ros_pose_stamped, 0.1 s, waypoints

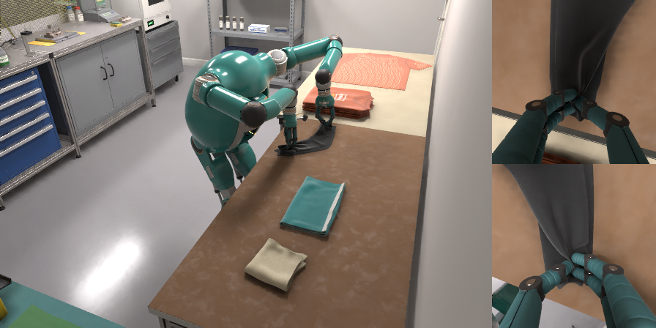R 366 -23 857, 12 -9 -99, 84 -53 14, 0, tips 0 -9 146, 12 5 147, -12 4 147. L 370 269 854, 12 6 -99, -89 -44 -14, 0, tips 0 9 146, 12 -4 147, -12 -4 147. Base. Camera 1286 -1294 1738, -58 62 -53, 74 67 -3
right_pose: {position: {x: 0.3663, y: -0.0234, z: 0.8567}, orientation: {x: 0.873, y: 0.482, z: 0.030, w: 0.066}}
right_gripper: {position: 0.0000}
right_thumb: {thumb_x: 0.0000, thumb_y: -0.0088, thumb_z: 0.1462}
right_index: {index_x: 0.0115, index_y: 0.0049, index_z: 0.1468}
right_middle: {middle_x: -0.0115, middle_y: 0.0043, middle_z: 0.1468}
left_pose: {position: {x: 0.3704, y: 0.2686, z: 0.8537}, orientation: {x: -0.849, y: 0.524, z: -0.038, w: 0.058}}
left_gripper: {position: 0.0000}
left_thumb: {thumb_x: 0.0000, thumb_y: 0.0092, thumb_z: 0.1462}
left_index: {index_x: 0.0115, index_y: -0.0039, index_z: 0.1471}
left_middle: {middle_x: -0.0115, middle_y: -0.0039, middle_z: 0.1466}
base: {forward: 0.0000, left: 0.0000, turn_left: 0.000}

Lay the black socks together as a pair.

right_pose: {position: {x: 0.3672, y: -0.0232, z: 0.8570}, orientation: {x: 0.874, y: 0.480, z: 0.031, w: 0.065}}
right_gripper: {position: 0.0189}
right_thumb: {thumb_x: 0.0000, thumb_y: -0.0238, thumb_z: 0.1451}
right_index: {index_x: 0.0115, index_y: 0.0237, index_z: 0.1463}
right_middle: {middle_x: -0.0115, middle_y: 0.0224, middle_z: 0.1463}
left_pose: {position: {x: 0.3706, y: 0.2689, z: 0.8544}, orientation: {x: -0.848, y: 0.525, z: -0.038, w: 0.058}}
left_gripper: {position: 0.0188}
left_thumb: {thumb_x: 0.0000, thumb_y: 0.0237, thumb_z: 0.1447}
left_index: {index_x: 0.0115, index_y: -0.0221, index_z: 0.1460}
left_middle: {middle_x: -0.0115, middle_y: -0.0230, middle_z: 0.1465}
base: {forward: 0.0003, left: -0.0006, turn_left: -0.001}
